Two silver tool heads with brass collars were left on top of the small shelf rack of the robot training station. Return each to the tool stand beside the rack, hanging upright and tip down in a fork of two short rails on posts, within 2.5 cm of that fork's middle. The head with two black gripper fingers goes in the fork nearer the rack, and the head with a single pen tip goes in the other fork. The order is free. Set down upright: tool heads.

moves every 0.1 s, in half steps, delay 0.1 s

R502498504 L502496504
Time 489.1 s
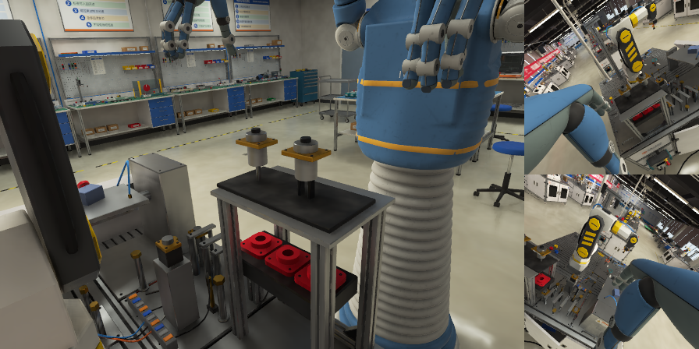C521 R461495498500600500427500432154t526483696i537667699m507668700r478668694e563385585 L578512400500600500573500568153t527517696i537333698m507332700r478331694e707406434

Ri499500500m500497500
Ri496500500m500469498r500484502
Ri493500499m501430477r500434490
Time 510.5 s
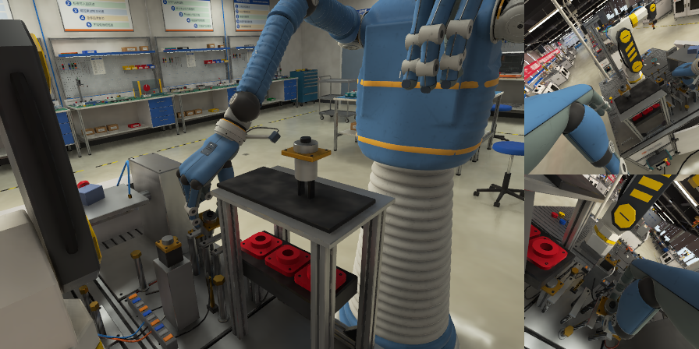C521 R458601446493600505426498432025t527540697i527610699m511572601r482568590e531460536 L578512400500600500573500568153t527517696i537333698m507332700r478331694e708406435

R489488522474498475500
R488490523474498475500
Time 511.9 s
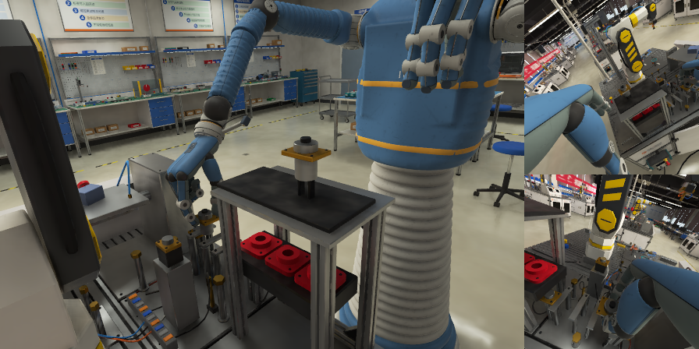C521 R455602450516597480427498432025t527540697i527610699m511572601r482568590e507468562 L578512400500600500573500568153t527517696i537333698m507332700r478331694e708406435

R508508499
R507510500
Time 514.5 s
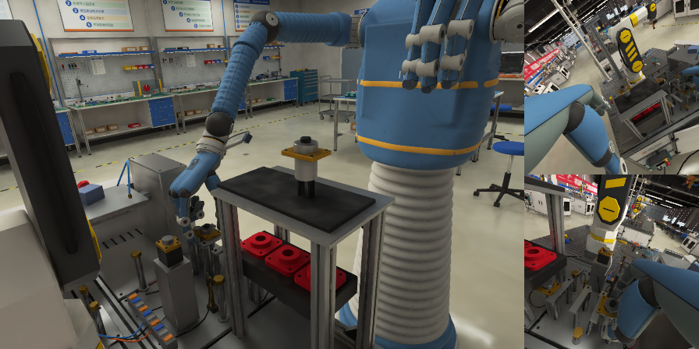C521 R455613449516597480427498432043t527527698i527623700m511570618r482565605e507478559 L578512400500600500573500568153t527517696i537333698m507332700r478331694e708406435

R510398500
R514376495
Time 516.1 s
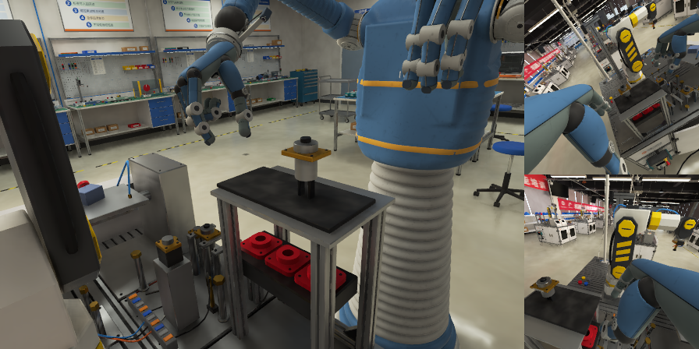C521 R482535419527589463426495433043t527527697i527623700m511570619r482565606e515437566 L578512400500600500573500568153t527517696i537333698m507332700r478331694e708406435

R589450402e553520412
R591464398497500500500e556532405
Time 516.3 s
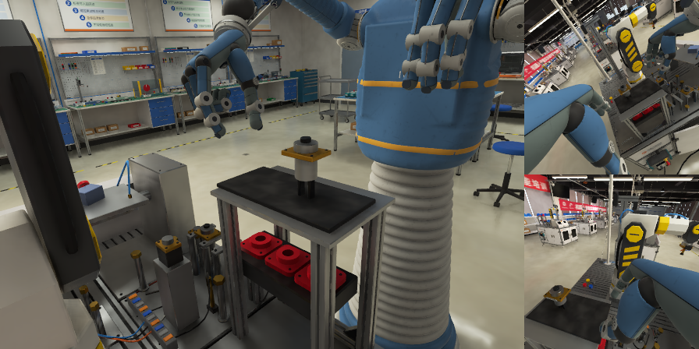C521 R487531412528589463426496433043t527527697i527623700m511570619r482565606e518436563 L578512400500600500573500568153t527517696i537333698m507332700r478331694e707406435

R591476398
R590484397
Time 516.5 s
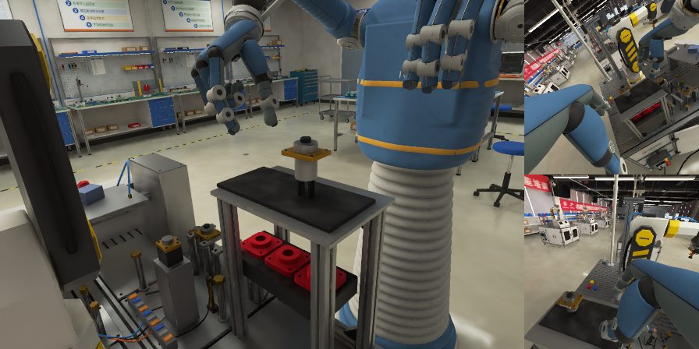C521 R497528400528589463426496433043t527527697i527623700m511570619r482565606e525437552 L579512399500600500573500568153t527517696i537333698m507332700r478331694e707405435

R588488399
R578488409
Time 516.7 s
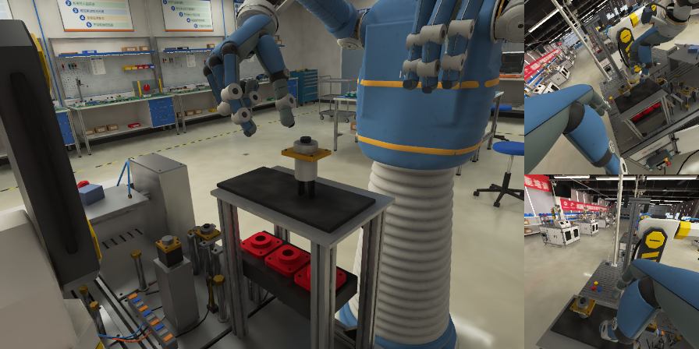C521 R502528393529589463426496433043t527527697i527623700m511570619r482565606e528439548 L579512399500600500573500568153t527517696i537333698m507332700r478331694e707405435

R565492426
R540492457
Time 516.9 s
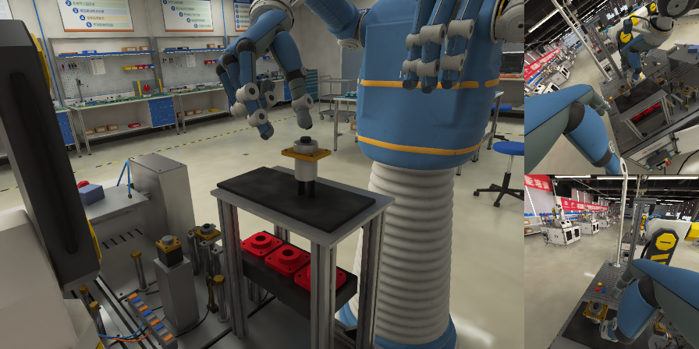C521 R509527385529589464426497433043t527527697i527623700m511570619r482565606e534442541 L578512399500600500573500568153t527517696i537333698m507332700r478331694e707405435

R519494484
hold
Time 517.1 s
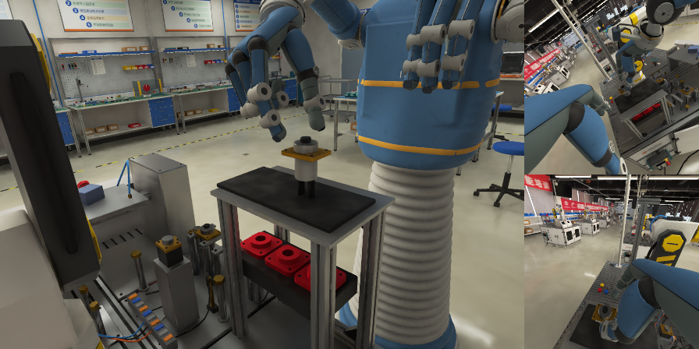C521 R513527380528589464426496433043t527527697i527623700m511570619r482565606e538445536 L579512399500600500573500568153t527517696i537333698m507332700r478331694e707405435

hold
hold
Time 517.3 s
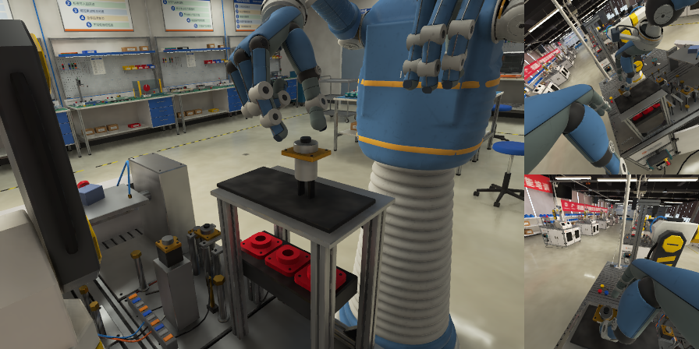C521 R513527380528588463426495433043t527527697i527623700m511570619r482565606e539444536 L579512400500600500573500568153t527517696i537333698m507332700r478331694e707405435

R507520498497498500500
R513542490497496500500
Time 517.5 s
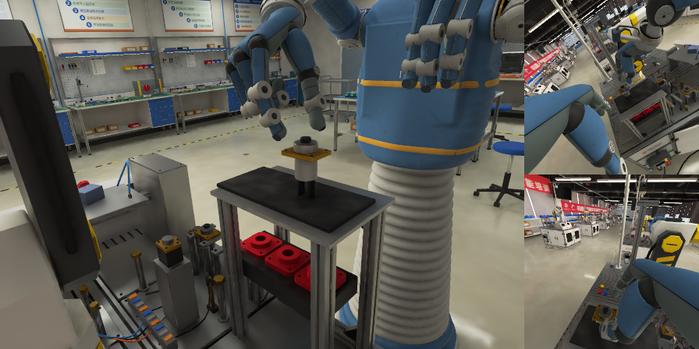C521 R512527380528588462426495433043t527527697i527623700m511570619r482565606e539444536 L578512400500600500573500568153t527517696i537333698m507332700r478331694e707405435

R516556489
R512550494
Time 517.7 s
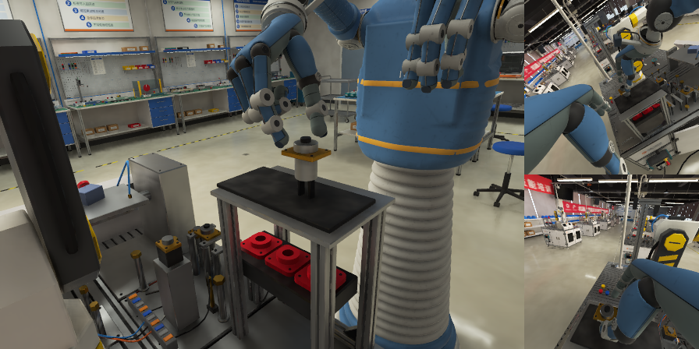C521 R514531379529588462427495432043t527527697i527623700m511570619r482565606e539447535 L579512400500600500573500568153t527517696i537333698m507332700r478331694e707405435

R505526504
hold
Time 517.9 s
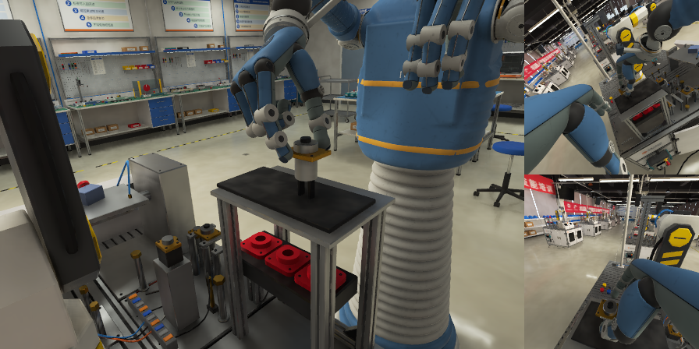C521 R514536378529588462427494432043t527527697i527623700m511570619r482565606e539450533 L578512399500600500573500568153t527517696i537333698m507332700r478331694e707405435

hold
R502494507
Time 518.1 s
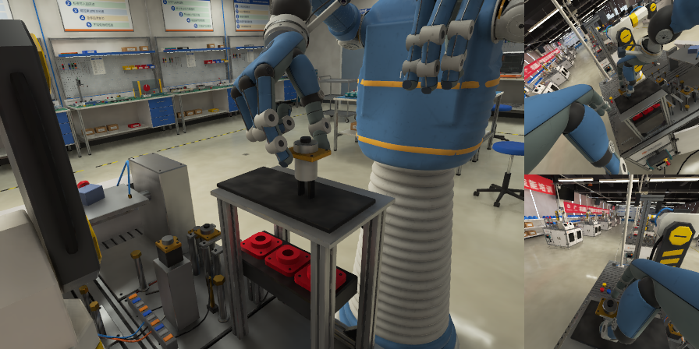C521 R514536378529588462427494432043t527527697i527623700m511570619r482565606e539450533 L578512399500600500573500568153t527517696i537333698m507332700r478331694e707405435

hold
hold
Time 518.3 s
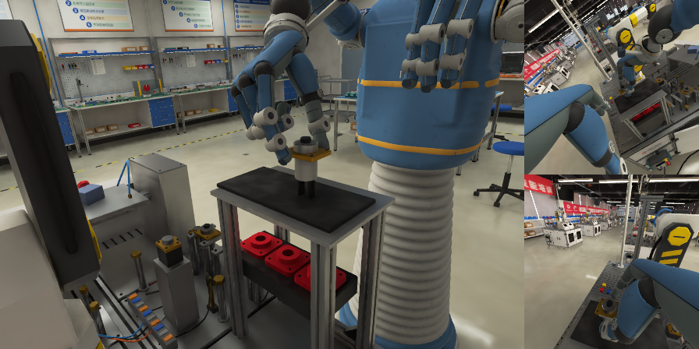C521 R514536378529588462427494432043t527527697i527623700m511570619r482565606e539450533 L578512400500600500573500568153t527517696i537333698m507332700r478331694e707405435

R506502502t500507500i500496500
R508502503t500515500i501488500
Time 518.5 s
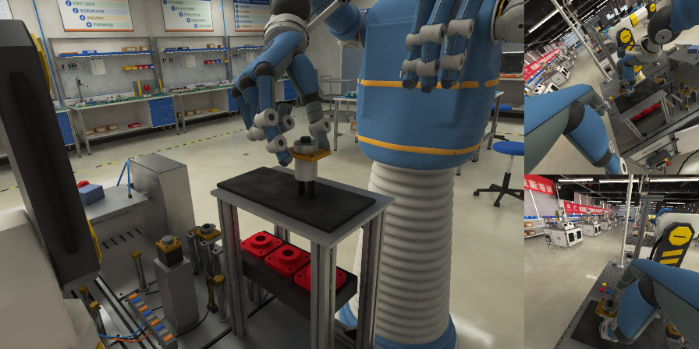C521 R514537378529588462427494432042t527528698i527622700m511570619r482565606e539450533 L578512399500600500573500568153t527517696i537333698m507332700r478331694e707405435

hold
Rt500505500i501488500
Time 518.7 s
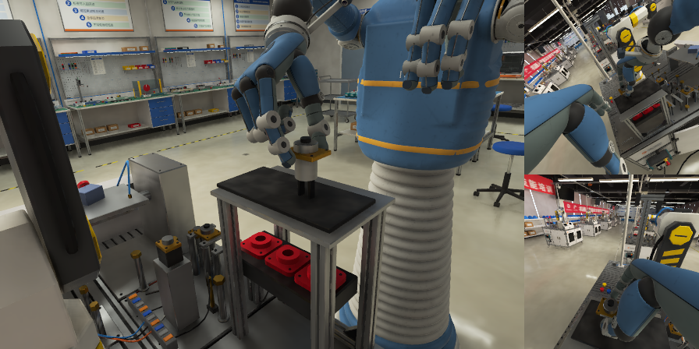C521 R515537378529588462427494432027t527539698i528614700m511570619r482565606e540451533 L578512399500600500573500568153t527517696i537333698m507332700r478331694e707405435

R502494507t499498500i499500500
Rt500507499i500493499m500500498r500500498
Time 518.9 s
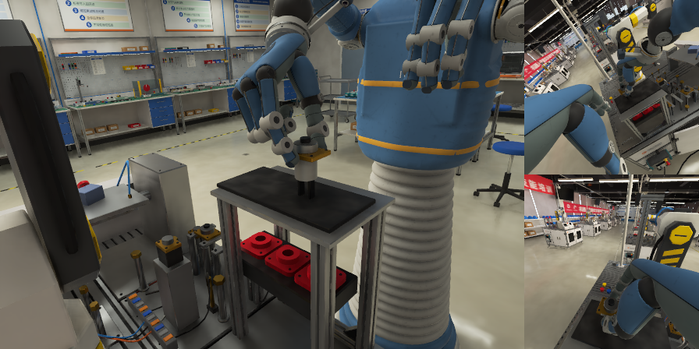C521 R515537378529588462427494432027t526538698i528611700m511570619r482565606e540450533 L578512400500600500573500568153t527517696i537333698m507332700r478331694e707405435

Rt502518497i502486497m500499495r500500495
R504492505t502525494i503478494
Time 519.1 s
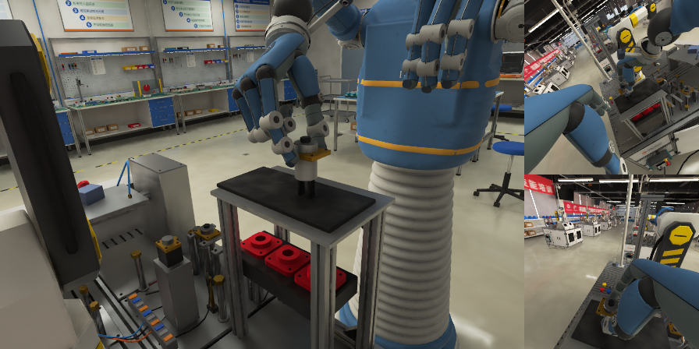C521 R515537378529588462427494432024t526540698i527611700m511570617r482565604e540451533 L578512400500600500573500568153t527517696i537333698m507332700r478331694e707405435

R504476505m500500495r500500495
R500454510t502523494i503477494m500500495r500500495e492520497
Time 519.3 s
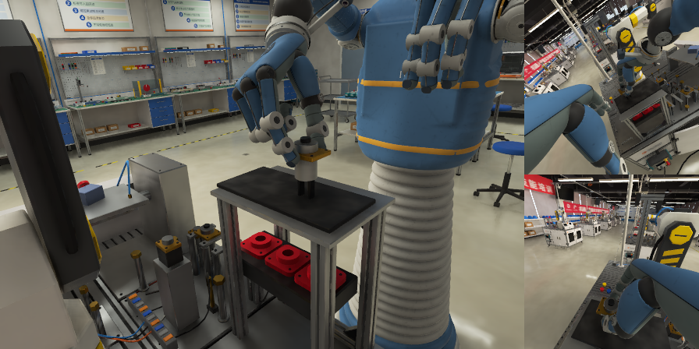C521 R515537378529588462427494432023t526541697i527611699m511569614r482565601e540450533 L578512399500600500573500568153t527517696i537333698m507332700r478331694e707405435

R485430526m500500495
R466420552m500500495r500501496
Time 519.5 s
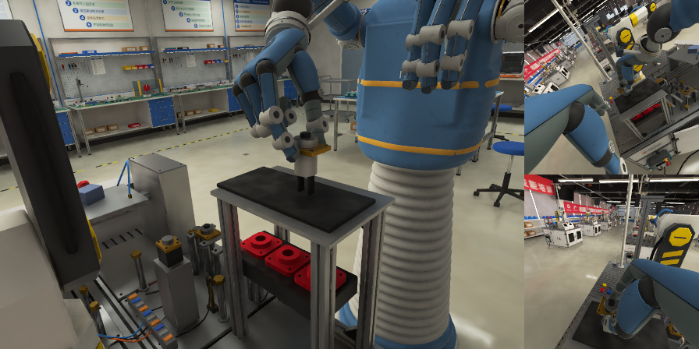C521 R514533378528588462427494432023t526541697i527611699m511569610r482565598e539448534 L578512399500600500573500568153t527517696i537333698m507332700r478331694e707405435

R443436580m500500495r500501496
R426462599
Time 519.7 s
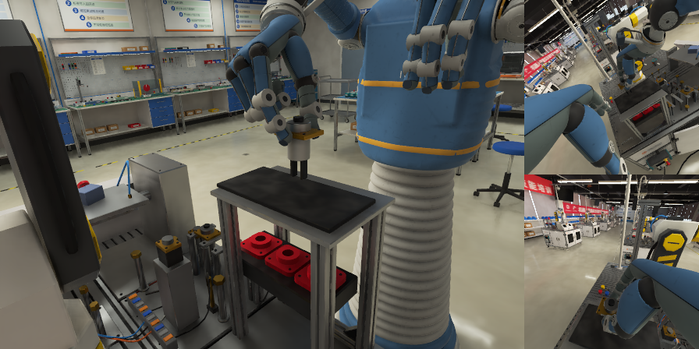C521 R511528382528588461427494432023t526541697i527611699m511570608r482565596e537445537 L579512399500600500573500568153t527517696i537333698m507332700r478331694e707405435

R417486610m500500495r500501496
R416498609e419508574
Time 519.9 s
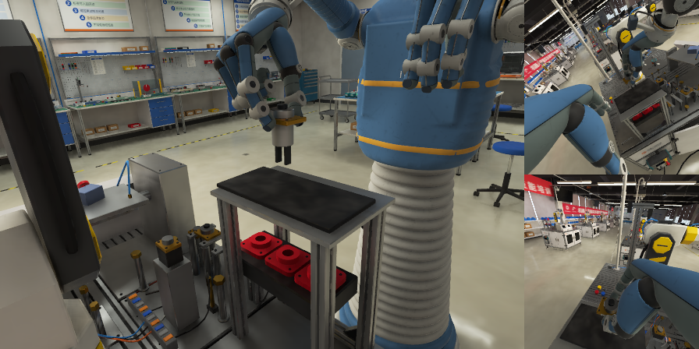C521 R503525393527588461427493433023t526541697i527611699m511570605r482566593e530437547 L579512400500600500573500568153t527517696i537333698m507332700r478331694e707405435

R417498608m500501497r500502497e420516577
R417502608t503523495m500502498
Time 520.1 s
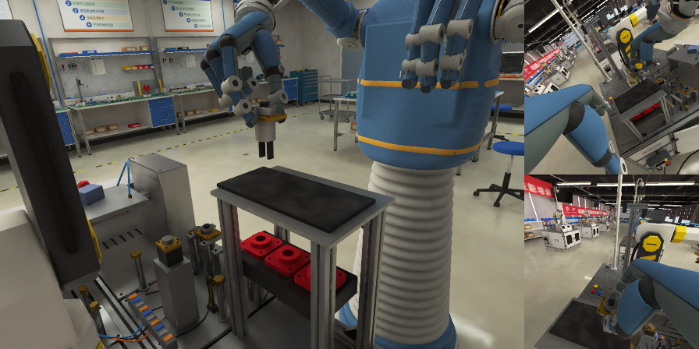C521 R495525402528588461427493432023t526541697i527611699m511570602r482567591e525435555 L578512400500600500573500568153t527517696i537333698m507332700r478331694e707405435

R418508609
R421522608
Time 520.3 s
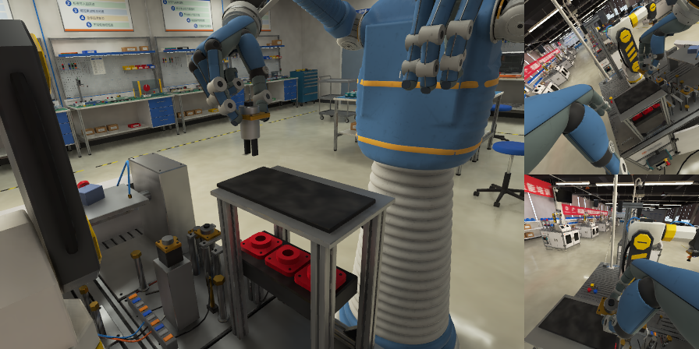C521 R488526410528588461427493432024t526541698i527611699m511571601r482568590e519434563 L578512399500600500573500568153t527517696i537333698m507332700r478331694e708406435

R428548599
R438574586t503522495i503479495r499501499
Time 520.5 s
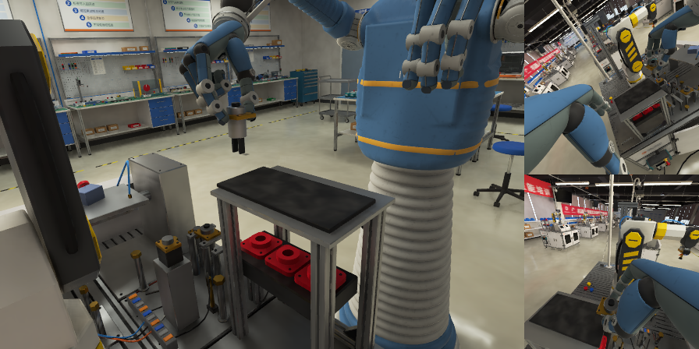C521 R483528417528588461427493432024t526541698i527611699m511572601r482568590e517434566 L578512400500600500573500568153t527517696i537333698m507332700r478331694e708406435

R453602562
R469618542t503521495i503480496e457590500
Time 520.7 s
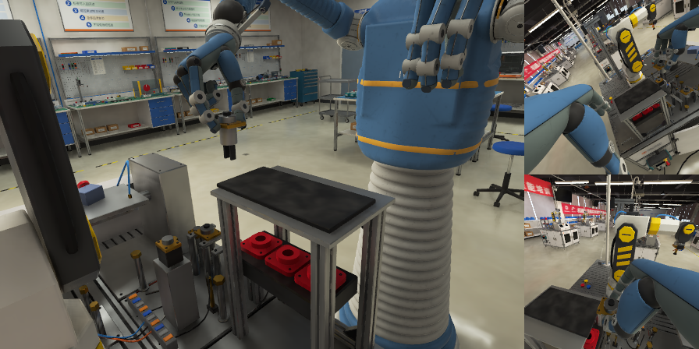C521 R477537426528588461427493432024t526541698i527611699m511572601r481569590e511438573 L578512400500600500573500568153t527517696i537333698m507332700r478331694e708406435

R488628523
R498632513
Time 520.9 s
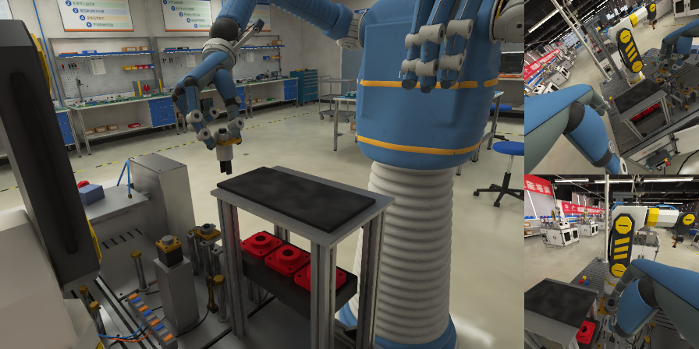C521 R475546427529588462427494432024t526541698i527611700m511572601r481569590e509441573 L578512400500600500573500568153t527517696i537333698m507332700r478331694e708406435

R504630508t503520495i503481495
R505630506t503519496i503482496
